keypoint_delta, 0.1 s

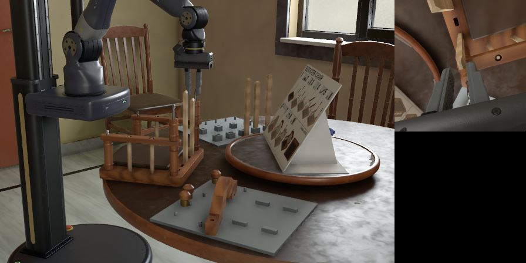R -10 301 1542, 0 100 0, -97 0 26, 20. Base. Camera 535, 0 27 96, 100 -1 0

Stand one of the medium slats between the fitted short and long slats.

R516469522504499496494499503 B500500500
